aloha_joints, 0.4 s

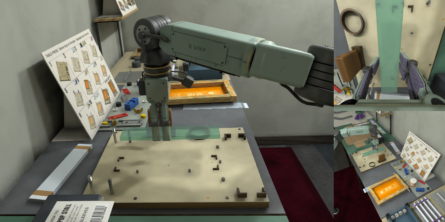R joints -49 106 84 80 76 99 147, 794 74 102, 0 0 -100, 0 100 0, 49. Torso joints 586. Base. Camera 711 722 454, 9 -90 -42, -100 -7 -7
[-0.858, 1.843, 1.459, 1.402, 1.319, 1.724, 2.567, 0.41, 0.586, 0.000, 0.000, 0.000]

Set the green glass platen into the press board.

[-0.893, 1.784, 1.505, 1.372, 1.374, 1.678, 2.640, 0.33, 0.586, 0.000, 0.000, 0.000]
